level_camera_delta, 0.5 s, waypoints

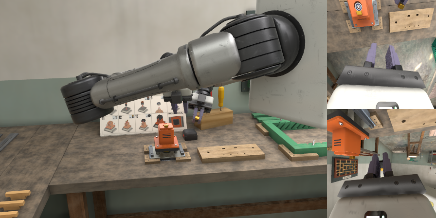R 126 419 1092, -27 69 -67, 96 20 -18, 11. L 52 323 957, 14 92 35, 98 -8 -19, 27. Base. Camera 564, -1 32 95, 100 2 0

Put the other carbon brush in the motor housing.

R448486419466519487489 L508538522509521507500 B500500500
